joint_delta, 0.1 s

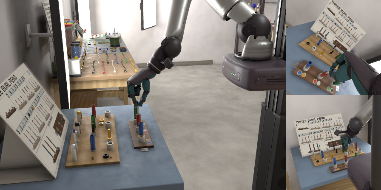R joints 41 54 52 126 41 -38 -67, 499 50 129, 6 1 -100, 99 8 7, 0, tips 15 37 124, 17 53 126, 6 43 69, -10 41 61, -22 40 55. Torso joints 819. Base. Camera 542 1093 514, -6 -95 -32, -100 7 -1

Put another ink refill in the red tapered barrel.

R500543492494465475504500t500505499i501495498m500500501r500499501l500500500 T501 B500500500
